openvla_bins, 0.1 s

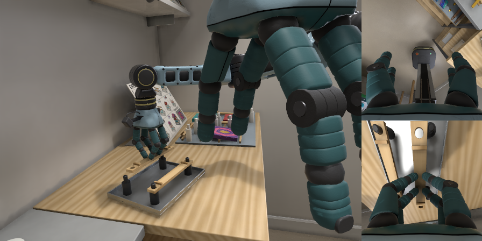R -88 93 730, 7 96 25, -85 -8 53, 6, tips 18 -14 130, 19 8 131, -19 8 131, -19 -14 131. L 64 20 180, 6 96 26, -35 -22 91, 112, tips 19 66 131, 19 -66 131, -19 -66 131, -19 66 131. Base. Camera 372, -6 -96 -26

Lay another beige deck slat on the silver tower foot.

128 128 128 128 128 128 0 128 128 128 128 128 128 128 128 128 128 128 128 128 128 128 128 128 128 255 128 128 128 128 128 128 128 128 128 128 128 128 128 128 128
